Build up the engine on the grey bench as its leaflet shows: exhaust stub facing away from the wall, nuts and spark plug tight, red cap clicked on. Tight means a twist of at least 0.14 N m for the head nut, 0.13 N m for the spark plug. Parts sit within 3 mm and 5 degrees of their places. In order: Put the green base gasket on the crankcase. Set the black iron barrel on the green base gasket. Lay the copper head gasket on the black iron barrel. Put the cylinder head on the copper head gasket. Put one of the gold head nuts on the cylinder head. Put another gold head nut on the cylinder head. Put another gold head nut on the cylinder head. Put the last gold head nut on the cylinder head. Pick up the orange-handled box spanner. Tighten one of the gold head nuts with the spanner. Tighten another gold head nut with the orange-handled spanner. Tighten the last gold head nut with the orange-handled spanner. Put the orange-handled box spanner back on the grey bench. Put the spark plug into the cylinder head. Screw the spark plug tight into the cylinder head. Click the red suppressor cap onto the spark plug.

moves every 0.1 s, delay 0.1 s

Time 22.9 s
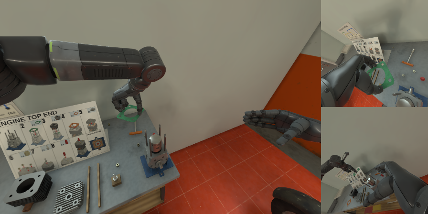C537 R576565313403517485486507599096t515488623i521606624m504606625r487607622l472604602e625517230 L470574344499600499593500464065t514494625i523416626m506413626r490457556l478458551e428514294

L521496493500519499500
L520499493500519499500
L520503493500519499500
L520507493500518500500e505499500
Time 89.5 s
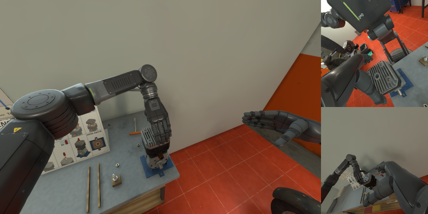C537 R575566312403518485486506599096t515488623i521606624m504606625r487607622l472604602e623512234 L492593335502600502462499592096t515520618i521386619m504386621r487385617l472388597e432546305

L499472499
L499483499
hold
hold
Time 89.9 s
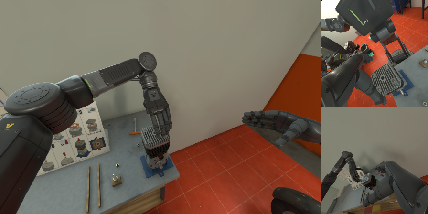C537 R575566312403518485486506599096t515488623i521606624m504606625r487607622l472604602e623512234 L492584335502600502462499592096t515520618i521386619m504386621r487385617l472388597e433542304

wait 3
Lt500499500i501502501r500501500
Lt500497502i502504503m501502502r500523503l500508505
Lt500494503i502506504m502505503r501559489l502537510
Lt500493504i502507504m502507504r502567464l506566491
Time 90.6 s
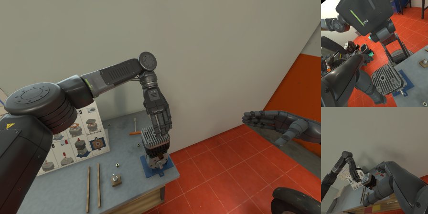C537 R575566312403518485486506599096t515488623i521606624m504606625r487607622l472604602e623512234 L492584335502600502462499592096t515519619i522388621m504386622r487400620l472394601e433542304

Lt500493503m502506503r502547449l506561462
Lt500497502r502517461l506533456
Ll502507473
hold
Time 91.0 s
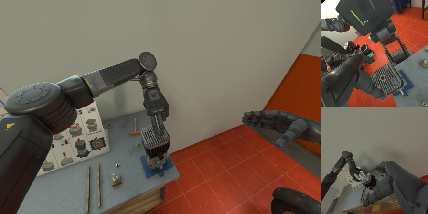C537 R575566312403518485486506599096t515488623i521606624m504606625r487607622l472604602e623512234 L492584335502600502462499592096t515512623i524394624m507393625r490460568l479462564e433542304

L496499499500499500500t500493501i500503501m500503500r500500498l500499495
L484497499500495500500t500487501i500508501m500509500e486495498
L469495499500491500500t500486501i500511501m500512500e470493494
L454493501500484500500i500512500m500512500e454496489
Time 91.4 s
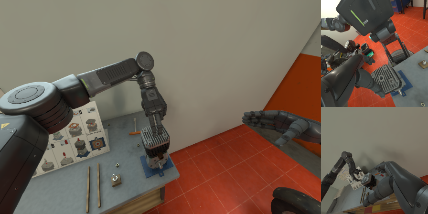C537 R575566312403518485486506599096t515488623i521606624m504606625r487607622l472604602e622512233 L489583335501600502458499591089t514504624i523401626m506399625r490460566l479461560e430541304

L445493502499478500500i500511499m500512500e446499484
L442495506499472500500i500511500m500512500e445500480
L445498508499469500500t500498498i500512500m500512500e449499477
L451502511500467500500t500492499i500513500m500512500e455501477
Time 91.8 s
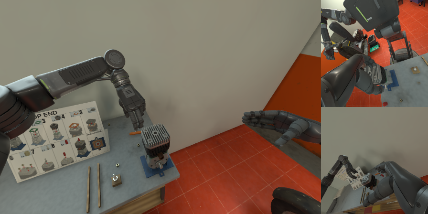C537 R575566312403518485486506599096t515488623i521606624m504606625r487607622l472604602e623512234 L469582337501600502433499574066t515496625i523415625m506415625r490460566l479461559e411540298

L459506513500467500500t500489500i500512500m500512500e463503479
L467512515499467500500t500488500i500511500m500512500e470506481
L473517517499466500500t500489500i500505500m500505500e475506483
L480523518500466500500t500489500i500504500m500504500e478507484
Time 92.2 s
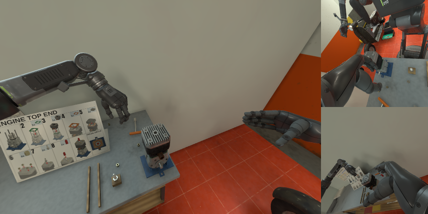C537 R575565312403518486486506599096t515488623i521606624m504606625r487607622l472604602e623512234 L453586343500600500405500531037t515483624i523431625m506431625r490460566l479461559e393542288

L486528518500467500500t500498500
L494537519500467499500t501486497i499510498m500510497r500499498l500500498
L500545520500467499500t500497500i500501500m500501500r500499500l501500500
L508550518500470500500t501490498i500504499m500504499e498514500
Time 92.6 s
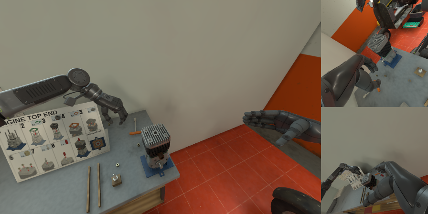C537 R575566312403518486486506599096t515488623i521606624m504606625r487607622l472604602e623512234 L450599351500600500401500486019t515471623i523437624m506437624r490460565l479461558e388547284

L513552517500473500500t500502501i501495501m500496501l500500501e504513505
L519552515501478500500m500497501r500500501e511512511
L522553512501482500500e515514513
L524552510501485500500e519516516
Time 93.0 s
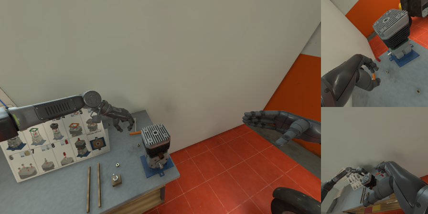C537 R575566312403518485486506599096t515488623i521606624m504606625r487607622l472604602e623512234 L456620357500600499410500456025t515473624i524433625m506433625r490460566l478461559e391552287

L525552509501487500500e522516516
L523545507501490500500
L519535505501493500500
L511523502501496500500
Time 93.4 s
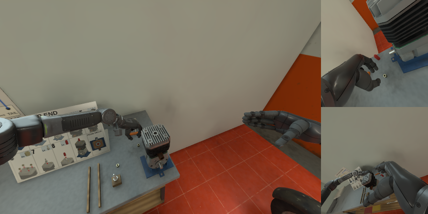C537 R575566312403518486486506599096t515488623i521606624m504606625r487607622l472604602e623512234 L464637360500600499417500444026t515473624i524433625m506433625r490460566l478461559e398557292

hold
L500499500
hold
hold
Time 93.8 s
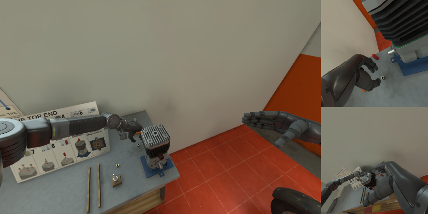C537 R575566312403518485486506599096t515488623i521606624m504606625r487607622l472604602e623512234 L466641361500600500419500442026t515473624i524433625m506433625r490460566l478461559e401560294

hold
hold
L500499500
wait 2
L499500500
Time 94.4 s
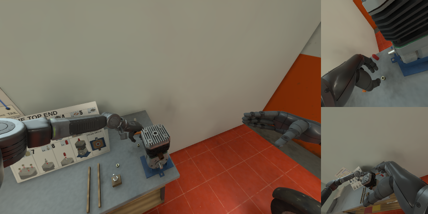C537 R575566312403518485486506599096t515488623i521606624m504606625r487607622l472604602e623512234 L466641361500600500419500442026t515473624i524433625m506433625r490460566l478461559e401560294

hold
hold
L499506499500493500500
L498514499500488500500
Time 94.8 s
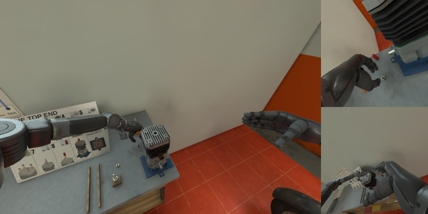C537 R575566312403518485486506599096t515488623i521606624m504606625r487607622l472604602e623512234 L466642361500600500420500440026t515473624i524433625m506433625r490460566l478461559e401560294

L499523499500489500500e510497506
L499527500e510508505
L499526499
L498520499
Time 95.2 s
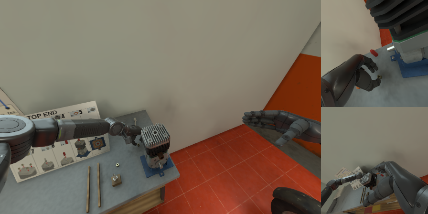C537 R575566312403518485486506599096t515488623i521606624m504606625r487607622l472604602e623512234 L466650361500600500427500432026t515473624i524433625m506433625r490460566l478461559e404559296

L498511500
L499504500
hold
hold
hold
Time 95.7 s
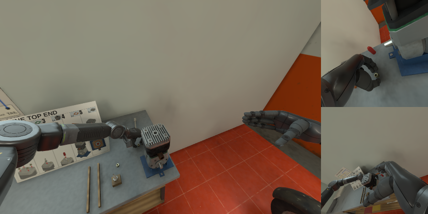C537 R575566312403518485486506599096t515488623i521606624m504606625r487607622l472604602e623512234 L466654361500600500427500432026t515473624i524433625m506433625r490460566l478461559e405564296

L499499499t500496500i500505500m500505500
hold
Lt500496500i500505500m500505500
Lt500497500i500505500m500505500
Lt500497500i500505500m500505500
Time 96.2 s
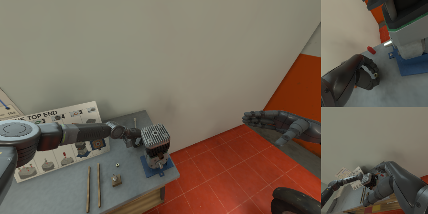C537 R575566312403518485486506599096t515488623i521606624m504606625r487607622l472604602e623512234 L466654361500600500427500432017t515469624i524437625m506437625r490460566l478461559e405563296

Li500506500m500506500
Lt499497501i500506500m500506500
Lt499497501i500506500m500506500
Lt500499500m500502499
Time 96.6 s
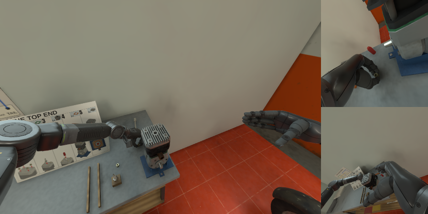C537 R575566312403518485486506599096t515488623i521606624m504606625r487607622l472604602e623512234 L466654361500600500427500432009t515467624i524444626m507443626r490460566l478461559e405563296

Lt501494498i499502499m500503498r500500499
Lt501488496i498503498m499504497r500500497l501500498
Lt501487496i498504498
L499497500t501491497i499504498r500500497l501499497
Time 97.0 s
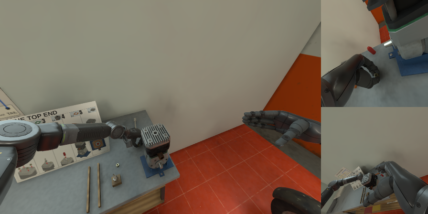C537 R575566312403518485486506599096t515488623i521606624m504606625r487607622l472604602e623512234 L466654361500600500427500432006t515466625i524445626m506445625r490460565l479461559e405563296

L499493500i499505498r500500497
L499488500r500500497l501500498
L500485499r500500497l500500498
L500482499
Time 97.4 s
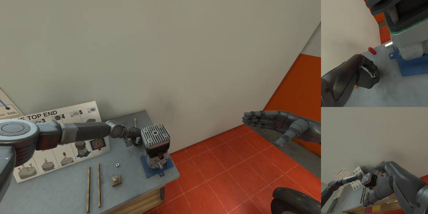C537 R575566312403518485486506599096t515488623i521606624m504606625r487607622l472604602e623512234 L466652361500600500427500432005t515465624i524445626m506445625r490460561l479460556e405562296

L499479499m500503499r500500497l500500498
L499481500e498484499
L499489499r500499497l500499498e499491500
L500496499e501497501
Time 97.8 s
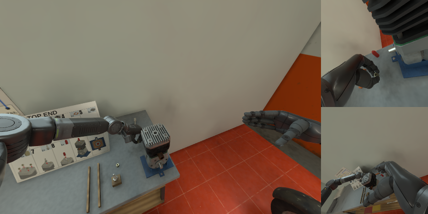C537 R575566312403518485486506599096t515488623i521606624m504606625r487607622l472604602e623512234 L466645361500600500427500432005t515465624i524445626m506445625r490460558l479460553e403557296

hold
Lt500493498r499499499l500499499
hold
hold
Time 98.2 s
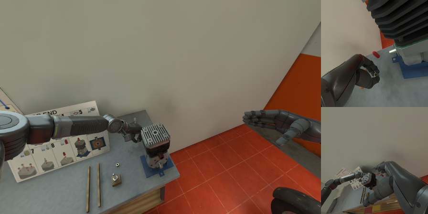C537 R575565312403518485486506599096t515488623i521606624m504606625r487607622l472604602e623512233 L466644361500600500427500432005t515465624i524445626m506445625r490459557l478459552e403555296

L492487498500497500500
L484473496500495500500
L477459494500492500500e478471485
L474454490500490500500e472475479
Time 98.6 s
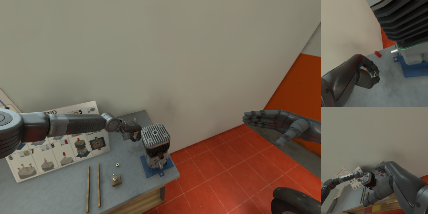C537 R575565312403518485486506599096t515488623i521606624m504606625r487607622l472604602e623512233 L463639360500600500429500430005t515465624i524445626m506445625r490458556l478458551e401551294

L473448489500486500500
L474449488500484500500t500490497i499506498m500504498r500499499
L477448487500481500500t501489496i499507497e478473474
L478449486499478500500i498507497m500505498e480475473
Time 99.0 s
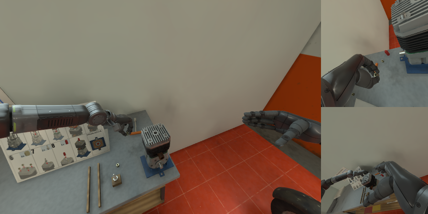C537 R575566312403518485486506599096t515488623i521606624m504606625r487607622l472604602e623512234 L454621357500600500442500419005t515465624i524445626m506445625r490458556l478458551e391539285

L481449484499474500500t501488496i498507498m500507497r500499500
L486451482499471500500
L493458481499468500500
L500464482500467500500
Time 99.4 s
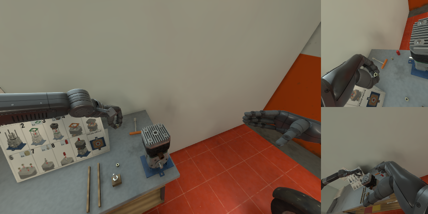C537 R575565312403518485486506599096t515488623i521606624m504606625r487607622l472604602e623512234 L447601351500600500472500404004t515465624i524446626m506446625r490457556l478458551e385529276

L507472484500466500500e519473504
L514478485499466500500e528472511
L521485486499467501500
L528489487499467501500
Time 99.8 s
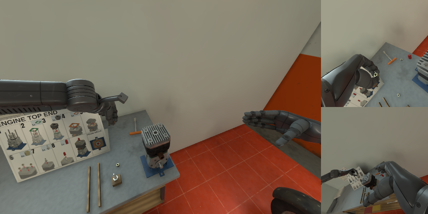C537 R575566312403518485486506599096t515488623i521606624m504606625r487607622l472604602e623512234 L449589344501600501516501401004t515465624i524446626m506446625r490457556l478458551e390519275

L537495488499467501500
L544498490499467500500e564486531
L551503493499470500500e570492530
L553505496499473500500e570499527
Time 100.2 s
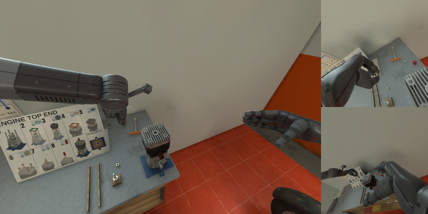C537 R575566312403518485486506599096t515488623i521606624m504606625r487607622l472604602e623512234 L462586340500600500558500418004t515465624i524446626m506446625r490457556l478458551e409512285

L548507498499480500500e561506521
L539505500500485500500
L522504500
hold
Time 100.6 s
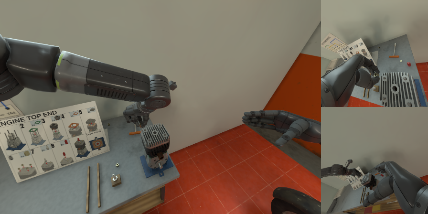C537 R575566312403518485486506599096t515488623i521606624m504606625r487607622l472604602e622512233 L480589339499600500579500439004t515465624i524446626m506446625r490457556l478458551e432512293

L499499500500500499500
Lt501492498i499505498m500504498
hold
L500501500
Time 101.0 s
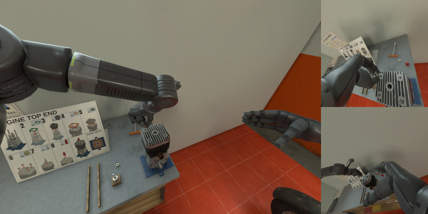C537 R575565312403518485486506599096t515488623i521606624m504606625r487607622l472604602e623512234 L483589339500600500580500441005t515465624i524446626m506446625r490457556l478458551e435513294

L499504500
L498506501
L497507501
L498505500
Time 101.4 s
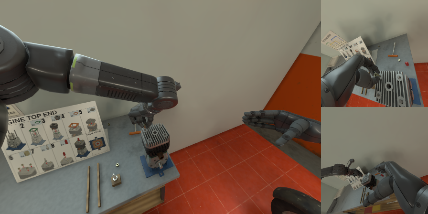C537 R575565312403518485486506599096t515488623i521606624m504606625r487607622l472604602e622512234 L483590339500600500580500441005t515465624i524446626m506446625r490457556l478458551e435514295

hold
hold
hold
L499501500
L498502499
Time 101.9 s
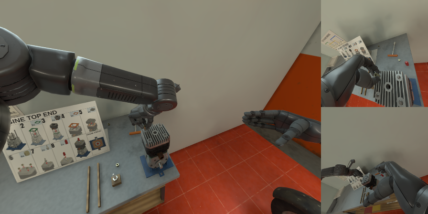C537 R575565312403518485486506599096t515488623i521606624m504606625r487607622l472604602e623512234 L483592339500600500580500441005t515465624i524446626m506446625r490457556l478458551e435515295

L498503499
L498504500
L499505500
L499505500500501500500
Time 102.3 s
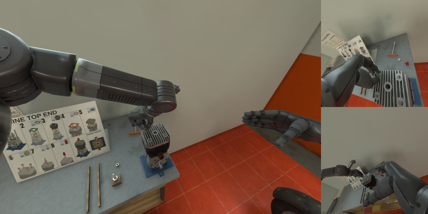C537 R575565312403518485486506599096t515488623i521606624m504606625r487607622l472604602e623512234 L482593339500600500580500440005t515465624i524446626m506445625r490457556l478458551e435515295

L499502500500503500500
L499502500500507500500t501489497m500505498
L499502500500512500500t501488496i498505498m500506498
L499502500500519500500t501487496i498506498
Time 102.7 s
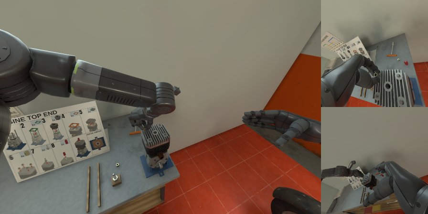C537 R575565312403518486486506599096t515488623i521606624m504606625r487607622l472604602e623512234 L482594339500600500575500434005t515465624i524446625m506446625r490457556l478458551e433515296

L500502500500528500500e480496495
L500502500500537499500
L500502501499549499500m499506497e459500490
L500502501499556500500
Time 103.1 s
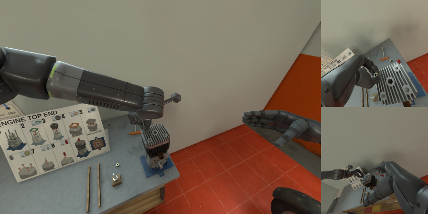C537 R575566312403518485486506599096t515488623i521606624m504606625r487607622l472604602e623512234 L482594339500600500546500411004t515465624i524446626m506446625r490457556l478458551e426515294

L500502500500561500500e449512486
L500502500500559499500
L500502500500552499500e466510487
L500502500500545499500
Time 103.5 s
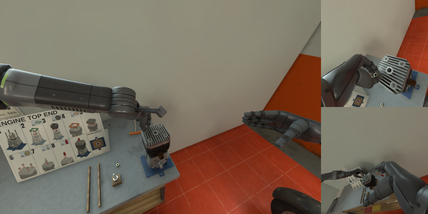C537 R575566312403518486486506599096t515488623i521606624m504606625r487607622l472604602e623512234 L483594339500600499470499405004t515465624i524446626m506446625r490457556l478458551e408518289

L500502500500540500500
L500502500500538499500
L500502500500538499500e482542506
L500501500500538499500t500487496i499505498m500504499e483556509
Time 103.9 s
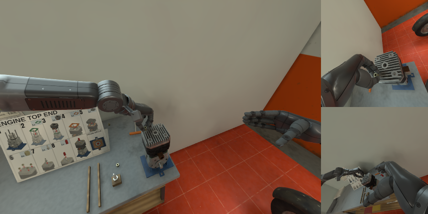C537 R575566312403518486486506599096t515488623i521606624m504606625r487607622l472604602e623512234 L483594339500600500426499433004t515465624i524446625m506447625r490457556l478458551e400524287

L500502499500540499500e492564513
L500502500500546500500e506564517
L500502500500552500500
L500502499500557500500
